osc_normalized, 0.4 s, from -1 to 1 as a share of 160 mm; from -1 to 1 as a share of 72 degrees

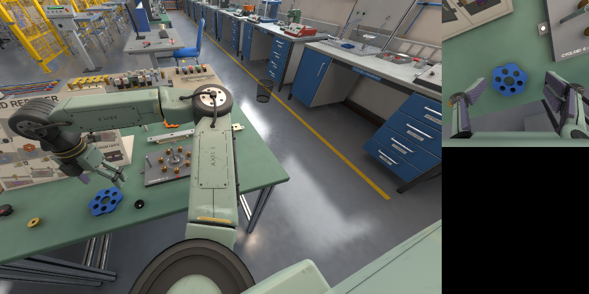R 623 218 80, 0 0 -100, -41 -91 0, 105. Base. Camera 230 -30 522, 64 -26 -72, -38 -93 0

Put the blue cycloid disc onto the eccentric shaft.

[-0.038, 0.097, -0.228, -0.003, -0.002, 0.038, -0.75, 0.000, 0.000, 0.000]
